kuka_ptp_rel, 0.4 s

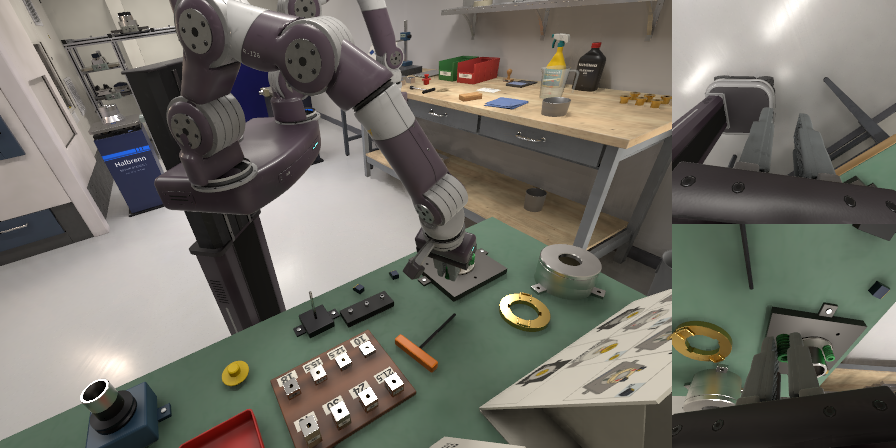R joints 5 30 65 53 39 34 -107, 493 -148 951, 11 35 -93, -93 36 2, 14. L joints 40 19 22 119 0 20 -140, 295 387 1059, 0 0 -100, 99 -17 0, 24. Torso joints 855. Base. Camera 475 -687 1420, -31 78 -54, 95 29 -12

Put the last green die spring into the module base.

R: PTP_REL {A1 -7.89, A2 9.59, A3 -4.91, A4 -8.65, A5 -0.73, A6 6.26, A7 -7.58}
R: GRIP(8.1)
L: PTP_REL {A1 0.00, A2 -0.06, A3 0.02, A4 0.07, A5 0.00, A6 -0.04, A7 0.00}
